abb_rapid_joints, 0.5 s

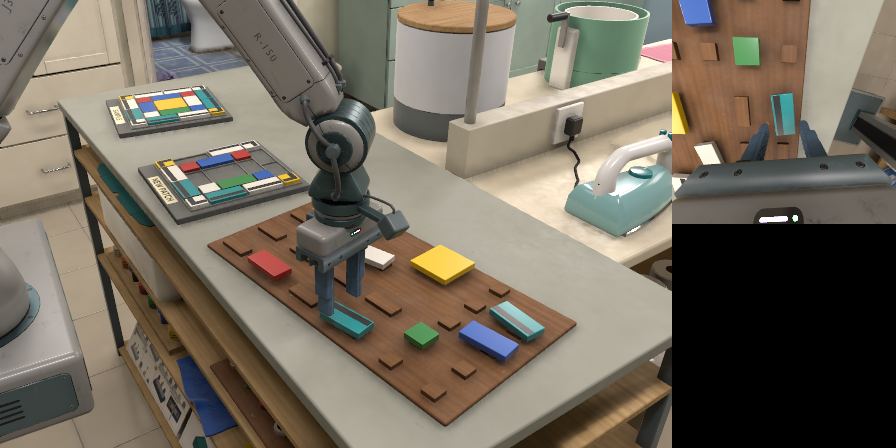R joints -5 34 -27 116 26 36 30, 487 -134 52, 0 0 -100, -94 -33 0, 43. Torso joints 533. Base. Camera 158 -732 561, 41 76 -51, 88 -48 0
MoveAbsJ [-4.5,33.9,-27.2,116.4,26.0,35.8,30.4], vmax, fine, tool0;
g_MoveTo 43.5;
Set_torso [533.1];
Set_base [0.0,0.0,0.0];

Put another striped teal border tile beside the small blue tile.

MoveAbsJ [-2.7,35.8,-25.0,116.9,27.9,32.8,28.2], vmax, fine, tool0;
Set_base [-0.2,0.0,0.0];
